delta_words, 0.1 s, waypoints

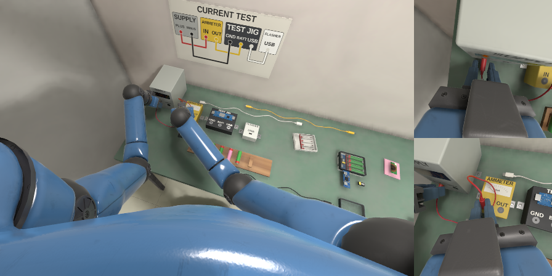R -112 690 524, -7 71 70, 99 0 10, 11. L -261 730 593, 16 87 46, 95 0 -32, 24. Base. Camera 782, 0 88 47, 100 0 0

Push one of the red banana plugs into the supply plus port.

R right 0 close 11 L up 2 tipaway 0
